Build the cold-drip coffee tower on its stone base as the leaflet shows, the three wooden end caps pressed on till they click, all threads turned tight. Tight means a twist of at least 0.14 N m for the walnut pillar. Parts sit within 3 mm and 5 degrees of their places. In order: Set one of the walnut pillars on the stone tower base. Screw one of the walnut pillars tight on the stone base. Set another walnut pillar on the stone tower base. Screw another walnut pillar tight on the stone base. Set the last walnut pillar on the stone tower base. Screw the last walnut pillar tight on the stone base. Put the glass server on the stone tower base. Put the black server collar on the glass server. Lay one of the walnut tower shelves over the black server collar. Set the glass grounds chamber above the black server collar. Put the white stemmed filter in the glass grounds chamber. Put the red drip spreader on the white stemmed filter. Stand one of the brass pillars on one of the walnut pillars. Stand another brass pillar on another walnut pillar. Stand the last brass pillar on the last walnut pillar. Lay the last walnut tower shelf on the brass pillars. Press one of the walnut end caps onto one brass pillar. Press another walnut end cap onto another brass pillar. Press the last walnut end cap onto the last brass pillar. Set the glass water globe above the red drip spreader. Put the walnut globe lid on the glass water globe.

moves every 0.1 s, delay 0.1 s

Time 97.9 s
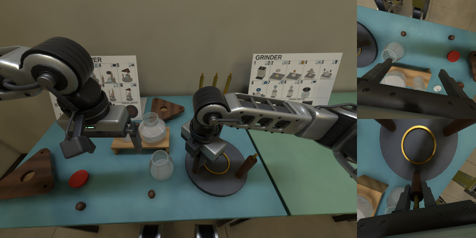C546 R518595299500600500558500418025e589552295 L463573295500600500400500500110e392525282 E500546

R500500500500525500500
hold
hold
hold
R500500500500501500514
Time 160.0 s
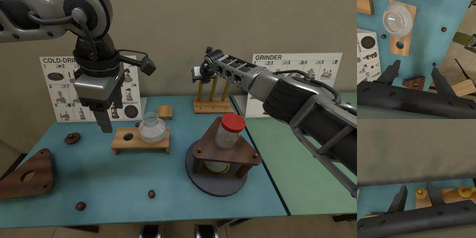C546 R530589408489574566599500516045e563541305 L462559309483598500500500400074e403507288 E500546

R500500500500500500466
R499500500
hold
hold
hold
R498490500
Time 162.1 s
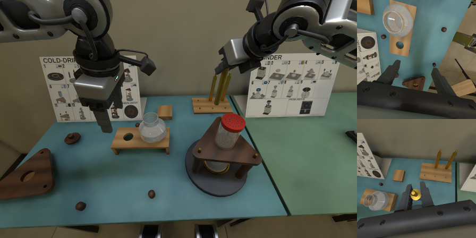C546 R537546347474574562593500538018e613526282 L462559309483598500500500400074e402507288 E500546

R504502475500498500500
R502510489499498500500
R500509497
hold
hold
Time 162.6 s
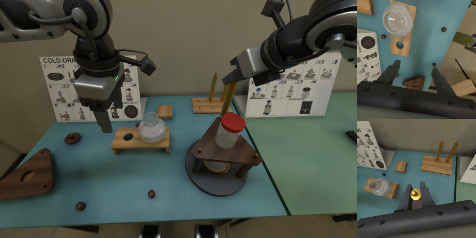C546 R539547334472575561591500542018e618526276 L462559309483598500500500400074e403507288 E500546

hold
R500506500
R500513500
R500515500
R500513500
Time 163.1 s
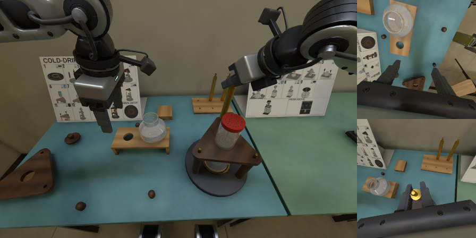C546 R539550334472575561591500542018e619527276 L462559309483598500500500400074e403507288 E500546

R501508500
hold
R500501500
hold
R500501500500500500520
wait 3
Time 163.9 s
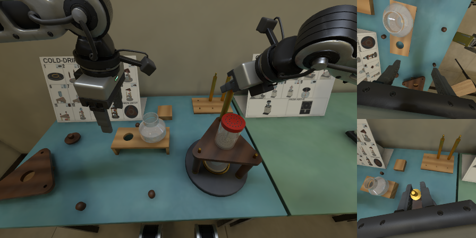C546 R539553334472574561591500541018e619529275 L462559309483598500500500400074e403507288 E500546

hold
hold
R500497500
R500485500
R500472501e497485504 Le500500500
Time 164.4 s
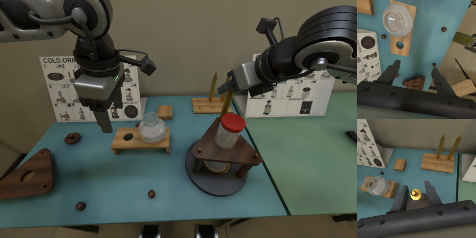C546 R539553334472575561591500541038e619529275 L462559309483598500500500400074e403507288 E500546

R500463501
R499462501499498499500
R499472504494488497500
R498484508489477493507
R498494516486468489500
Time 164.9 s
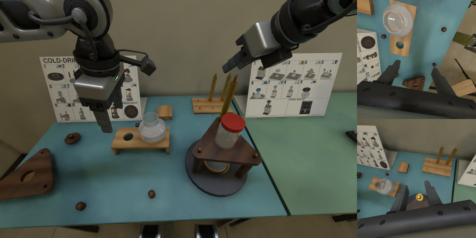C546 R539536335470577556588500548038e617521278 L462559309483598500500500400074e403507288 E500546

R497498523486463486500
R499502528487461483500
R501504531490460481500
R503505533493461480500
R504507535496462479500e441474522
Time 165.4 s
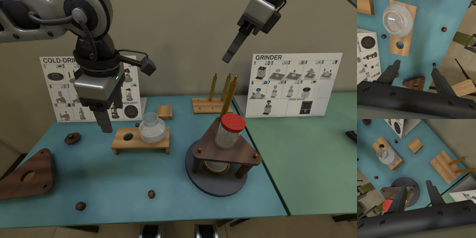C546 R538535348471595512538500592045e598516294 L462559309483598500500500400074e403507288 E500546

R506510538500462478500e439475516
R509511541503461478500
R511515543506461478500
R513518544509461479500
R514522547513460480500
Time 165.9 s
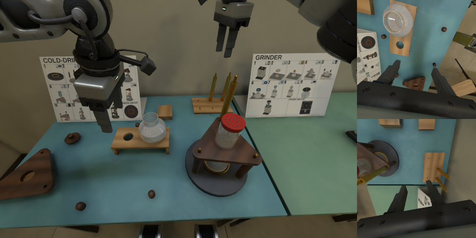C546 R541541368506600502467500594045e564507303 L462559309483598500500500400074e403507288 E500546

R514526550515460481500
R515530552518460484500
R514533552520460487500
R514536550521461490500
R510537547521462493500
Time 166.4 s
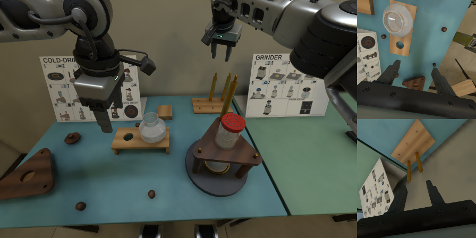C546 R548555393521589540412500547045e564515305 L462559309483598500500500400074e403507288 E500546

R507532535517471496500
R504526521511482498500
R501515510506490500500
hold
hold
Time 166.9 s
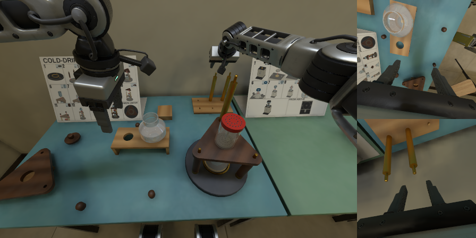C546 R551570408503575566400500504045e574526304 L462559309483598500500500400074e403507288 E500546

hold
R499504500
R497508500
R497513500
R499516500
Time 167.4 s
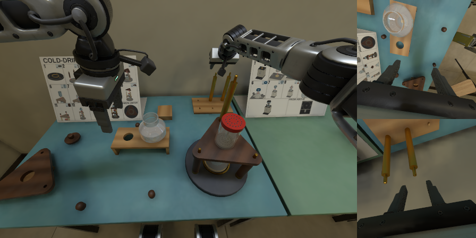C546 R551572409502575567400500503045e574527304 L462559309483598500500500400074e403507288 E500546

R500524500
R500530500
R500530500
R501525500
R500515500
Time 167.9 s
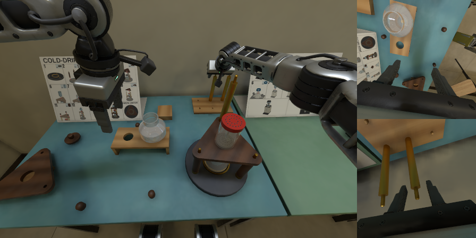C546 R550585409502575567400500504045e573534304 L462559309483598500500500400074e403507288 E500546

hold
hold
R500499499500500500460
R500500500500500500460
R500500500500500500460
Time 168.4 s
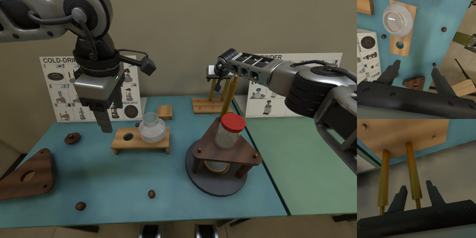C546 R550589409502575567400500503045e572536304 L462559309483598500500500400074e403507288 E500546

R500500500500500500482
R500500500
hold
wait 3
R500491500
R501481498500502500500
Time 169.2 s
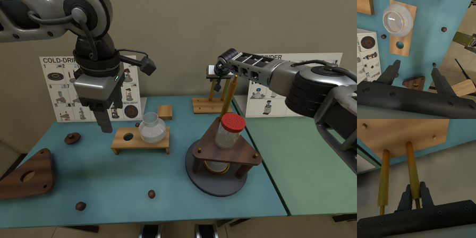C546 R550588409502575567400500503018e572536304 L462559309483598500500500400074e403507288 E500546

R505474491500512500500
R510473480500524500500
R516473469500536500500
R519474459500544500500
R520474454500547500500
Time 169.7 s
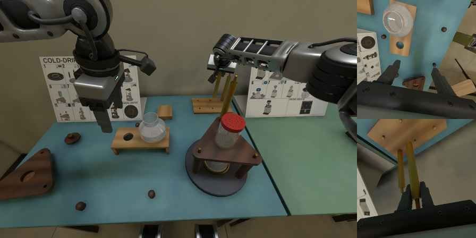C546 R555575398528574560410500543018e577526304 L462559309483598500500500400074e403507288 E500546

R518476451500547500500
R515478448499548500500
R512479446499548499500
R508480444499548500500e486490502
R504481444499547500500e488482499
